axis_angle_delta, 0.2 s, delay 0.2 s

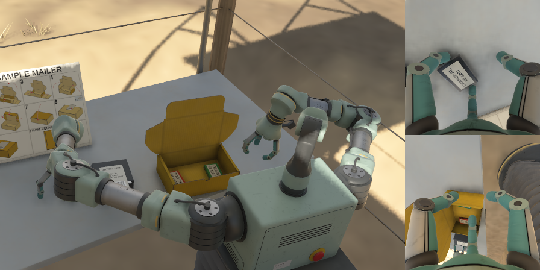R 450 -186 141, 18 14 -97, -87 49 -9, 60, tips 0 -38 147, 33 19 147, -33 19 147. L 566 468 23, -5 19 -98, -26 95 19, 94, tips 0 57 146, 47 -27 147, -47 -27 147. Base. Camera -704 685 1291, 69 -39 -62, -40 -91 12

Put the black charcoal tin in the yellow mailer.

right position: 0.0 0.0 0.0; gripper: 6.0; thumb: 0.0 -0.1 0.0; index: 0.0 0.0 0.0; middle: 0.0 0.0 0.0
left position: 0.1 -0.4 -0.3; rotation: 0.07 -0.98 -0.21 0.1; gripper: 8.3; thumb: 0.0 -1.8 0.0; index: 0.1 0.0 0.0; middle: 0.0 0.1 0.0
base: 0.0 0.0 0.0
